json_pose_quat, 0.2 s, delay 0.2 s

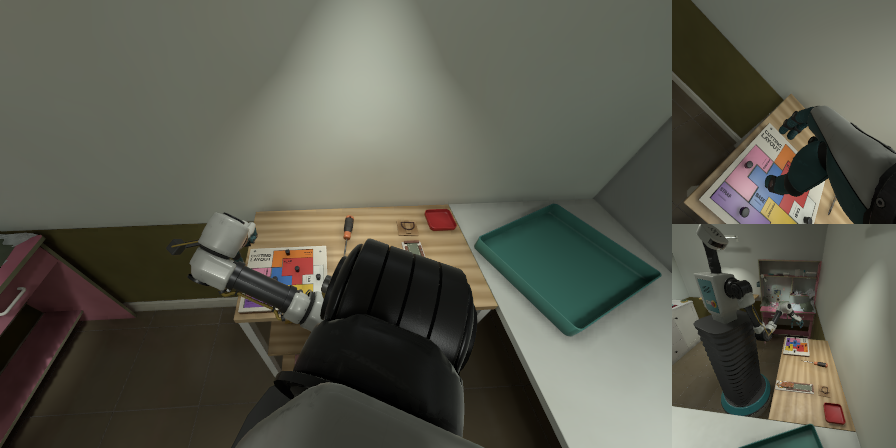R 414 -382 163, 0 0 -100, 62 -78 0, 63, tips 14 8 124, 24 86 126, 6 86 126, -10 40 66, -21 39 60. Base. Head -68 47. Camera 19 -79 749, 25 -63 -74, -93 -37 0
{"arm": {"position": [0.414, -0.382, 0.163], "rotation": [0.001, -0.945, -0.328, 0.002], "gripper": 0.063, "thumb": [0.014, 0.008, 0.124], "index": [0.024, 0.086, 0.126], "middle": [0.006, 0.086, 0.126], "ring": [-0.010, 0.040, 0.066], "little": [-0.021, 0.039, 0.060]}, "base": [0.000, 0.000, 0.000], "head": [-1.195, 0.827]}

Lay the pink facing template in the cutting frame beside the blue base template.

{"arm": {"position": [0.415, -0.380, 0.162], "rotation": [0.001, -0.936, -0.351, -0.002], "ring": [-0.010, 0.040, 0.065], "little": [-0.021, 0.039, 0.059]}}
